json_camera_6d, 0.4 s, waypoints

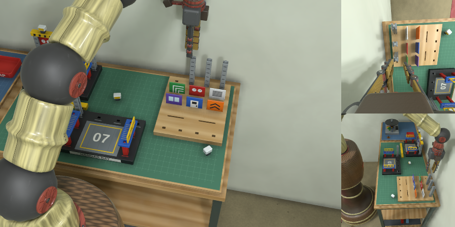R 67 -220 1349, -1 65 76, -21 74 -64, 32. Base. Camera 1094, 1 -65 -76
{"arm": {"position": [0.067, -0.220, 1.349], "rotation": [0.978, 0.164, -0.126, -0.206, 0.741, -0.639], "gripper": 0.032}, "base": [0.000, 0.000, 0.000]}

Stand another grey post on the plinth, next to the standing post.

{"arm": {"position": [0.080, -0.217, 1.359], "rotation": [0.979, 0.160, -0.130, -0.206, 0.745, -0.635], "gripper": 0.032}, "base": [0.000, 0.000, 0.000]}
